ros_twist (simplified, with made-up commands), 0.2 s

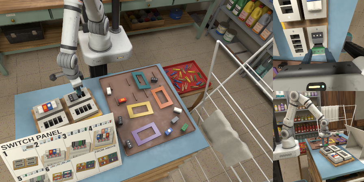R 432 -211 960, -1 4 -100, -98 -19 0, 44. Base. Camera 1052 -190 1779, -51 28 -81, 35 93 10

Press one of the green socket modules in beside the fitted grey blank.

twist: {linear: {x: 0.000, y: 0.001, z: -0.027}, angular: {x: -0.04, y: -0.02, z: 0.00}}
gripper: {position: 0.035}
cmd_vel: {linear: {x: 0.000, y: 0.000}, angular: {z: 0.00}}
